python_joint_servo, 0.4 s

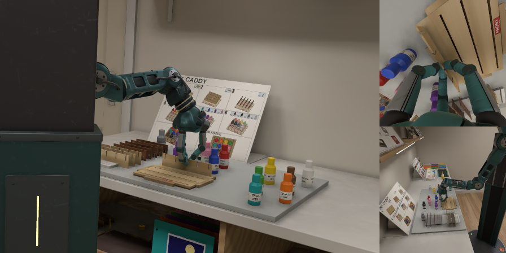R joints 63 17 80 -30 -68 -130, 235 -423 54, -1 -1 -100, 32 95 -2, 0, tips 0 -5 152, 9 5 151, -5 3 151. Torso joints 811. Base. Camera -1110 10 405, 94 -30 -17, -29 -95 7
arm.servo_j([1.101, 0.292, 1.390, -0.530, -1.193, -2.276])
arm.gripper.move(0.000)
arm.move_thumb(0.000, -0.005, 0.152)
arm.move_index(0.009, 0.005, 0.151)
arm.move_middle(-0.005, 0.003, 0.151)
torso.move(0.811)
base.move(0.000, 0.000, 0.000)

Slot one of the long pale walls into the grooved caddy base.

arm.servo_j([1.093, 0.292, 1.376, -0.543, -1.183, -2.261])
arm.gripper.move(0.036)
arm.move_thumb(0.000, 0.019, 0.135)
arm.move_index(-0.020, -0.012, 0.127)
arm.move_middle(0.023, -0.013, 0.126)
